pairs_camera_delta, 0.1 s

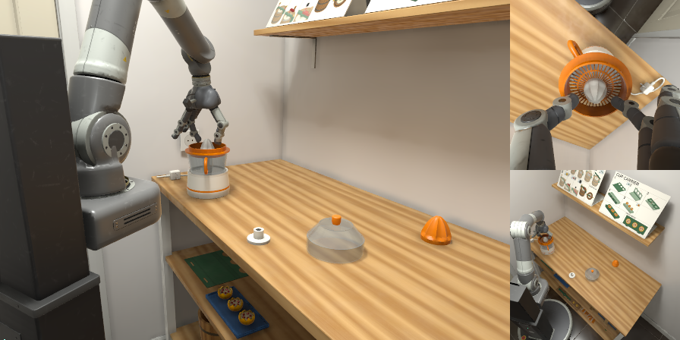R -160 -110 1296, 5 92 39, -88 -14 45, 56, tips 0 -40 176, 30 114 166, 0 39 178, -30 121 161. Camera 434, 1 -96 -26

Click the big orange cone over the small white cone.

position x=+18 y=-25 z=-16 rotation rx=+0.0 ry=+2.1 rz=+0.6 grip=+25 thumb thumb_x=+0 thumb_y=-12 thumb_z=+0 index index_x=+0 index_y=+5 index_z=-4 middle middle_x=+0 middle_y=+12 middle_z=+0 ring ring_x=+0 ring_y=+4 ring_z=-4
